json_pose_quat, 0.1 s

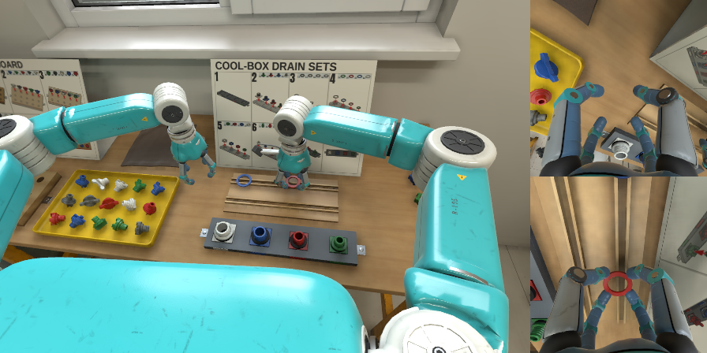R 490 -136 40, 1 0 -100, 65 -76 0, 35, tips 0 -25 123, 24 0 123, 0 23 123, -25 0 123. L 491 117 76, 0 0 -100, 96 -29 0, 57, tips 0 35 123, 35 0 123, 0 -35 123, -35 0 123. Base. Camera 33 -142 630, 62 11 -78, 8 -99 -8
{"right": {"position": [0.490, -0.136, 0.040], "rotation": [0.000, 0.939, 0.344, 0.004], "gripper": 0.035, "thumb": [0.000, -0.025, 0.123], "index": [0.024, 0.000, 0.123], "middle": [0.000, 0.023, 0.123], "ring": [-0.025, 0.000, 0.123]}, "left": {"position": [0.491, 0.117, 0.076], "rotation": [0.001, -0.804, -0.595, 0.002], "gripper": 0.057, "thumb": [0.000, 0.035, 0.123], "index": [0.035, 0.000, 0.123], "middle": [0.000, -0.035, 0.123], "ring": [-0.035, 0.000, 0.123]}, "base": [0.000, 0.000, 0.000]}

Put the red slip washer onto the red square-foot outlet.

{"right": {"position": [0.453, -0.141, 0.068], "gripper": 0.021, "thumb": [0.000, -0.021, 0.121], "index": [0.015, 0.000, 0.120], "middle": [0.000, 0.017, 0.121], "ring": [-0.018, 0.000, 0.121]}, "left": {"position": [0.498, 0.061, 0.068], "rotation": [0.000, -0.652, -0.758, 0.002]}}
